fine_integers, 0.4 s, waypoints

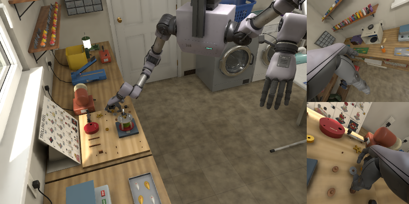R 302 -532 41, 1 -1 -100, 34 -94 2, 22, tips 15 21 109, 23 71 110, 5 43 74, -11 40 66, -27 38 59. L 592 425 635, 0 0 -100, -100 0 0, 96, tips 15 12 123, 26 -105 124, 5 -106 125, -16 -106 122, -40 -102 103. Base. Camera 1357 447 1127, -69 -42 -59, -48 88 -7
30203,-53240,4144,30789,5413,92,2151,1513,2068,10867,2310,7119,10990,500,4319,7429,-1131,4008,6555,-2704,3756,5918,59204,42489,63504,-22211,22211,-1,9600,1502,1198,12309,2592,-10542,12444,500,-10618,12530,-1612,-10635,12167,-3972,-10202,10318,0,0,0

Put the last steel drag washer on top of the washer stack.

30433,-53260,2270,30786,5418,91,2183,1594,2036,10868,2335,7121,10986,500,4320,7439,-1143,4048,6597,-2750,3833,5858,59203,42491,63503,-22212,22212,-2,9600,1500,1194,12310,2592,-10540,12445,500,-10616,12531,-1612,-10635,12167,-3972,-10201,10319,6,6,-1
